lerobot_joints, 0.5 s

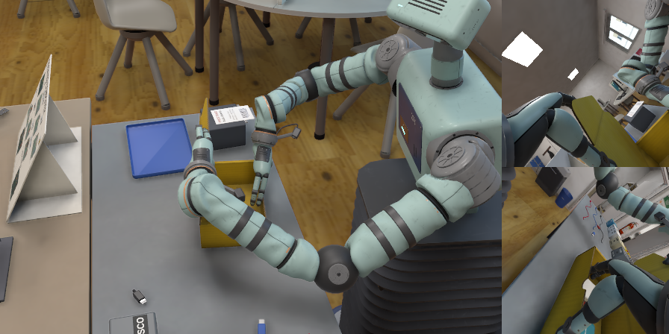R joints 50 42 -42 117 87 -83 10, 443 -52 65, 14 -1 -99, 20 98 2, 81, tips 13 -14 102, 18 92 103, 3 93 104. L joints 60 29 -13 76 134 -82 -36, 574 41 245, 7 -72 -69, 0 69 -72, 81, tips 16 15 101, 17 -95 101, 3 -95 103. Torso joints 222. Base. Camera 536 1090 1025, -5 -79 -61, -100 6 0
{"right_j1.pos": 50.0, "right_j2.pos": 42.2, "right_j3.pos": -41.6, "right_j4.pos": 116.7, "right_j5.pos": 86.7, "right_j6.pos": -82.7, "right_j7.pos": 10.0, "right_grip.pos": 100, "right_thumb_x.pos": 13.5, "right_thumb_y.pos": -13.5, "right_thumb_z.pos": 102.1, "right_index_x.pos": 17.9, "right_index_y.pos": 91.7, "right_index_z.pos": 102.5, "right_middle_x.pos": 3.2, "right_middle_y.pos": 92.5, "right_middle_z.pos": 103.9, "left_j1.pos": 59.9, "left_j2.pos": 29.1, "left_j3.pos": -13.5, "left_j4.pos": 76.1, "left_j5.pos": 134.0, "left_j6.pos": -82.1, "left_j7.pos": -35.6, "left_grip.pos": 100, "left_thumb_x.pos": 15.6, "left_thumb_y.pos": 15.0, "left_thumb_z.pos": 101.1, "left_index_x.pos": 16.9, "left_index_y.pos": -95.3, "left_index_z.pos": 101.4, "left_middle_x.pos": 3.4, "left_middle_y.pos": -94.9, "left_middle_z.pos": 102.8, "t1.pos": 222.0, "forward.pos": 0.0, "left.pos": 0.0, "turn_left.pos": 0.0}

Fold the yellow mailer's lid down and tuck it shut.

{"right_j1.pos": 50.0, "right_j2.pos": 42.2, "right_j3.pos": -41.6, "right_j4.pos": 116.6, "right_j5.pos": 86.8, "right_j6.pos": -82.7, "right_j7.pos": 10.0, "right_grip.pos": 100, "right_thumb_x.pos": 12.8, "right_thumb_y.pos": -12.5, "right_thumb_z.pos": 102.1, "right_index_x.pos": 18.2, "right_index_y.pos": 91.5, "right_index_z.pos": 102.6, "right_middle_x.pos": 3.2, "right_middle_y.pos": 91.7, "right_middle_z.pos": 103.7, "left_j1.pos": 62.4, "left_j2.pos": 29.9, "left_j3.pos": -15.7, "left_j4.pos": 77.0, "left_j5.pos": 136.4, "left_j6.pos": -94.6, "left_j7.pos": -45.6, "left_grip.pos": 100, "left_thumb_x.pos": 9.3, "left_thumb_y.pos": 17.0, "left_thumb_z.pos": 99.8, "left_index_x.pos": 17.9, "left_index_y.pos": -93.3, "left_index_z.pos": 101.4, "left_middle_x.pos": 3.4, "left_middle_y.pos": -95.0, "left_middle_z.pos": 102.8, "t1.pos": 221.8, "forward.pos": 0.0, "left.pos": -0.1, "turn_left.pos": 0.0}
